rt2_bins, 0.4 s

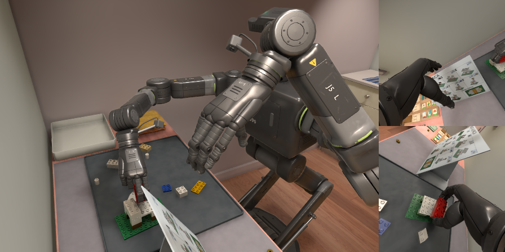R 586 -12 113, -1 1 -100, 23 97 1, 58, tips 15 11 124, 24 84 125, 7 84 125, -10 42 56, -22 41 51. L 525 258 397, 0 0 -100, -100 0 0, 96, tips 15 12 123, 21 -106 124, 4 -106 125, -13 -107 122, -28 -104 102. Base. Camera 782 545 656, -48 -73 -48, -84 54 2

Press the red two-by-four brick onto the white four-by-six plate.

0 127 138 112 128 127 167 141 128 128 128 128 128 128 128 128 128 128 128 128 128 128 128 128 128 128 128 128 128 0 128 128 128 128 128 128 128 128 128 128 128 128 128 128 128 128 128 128
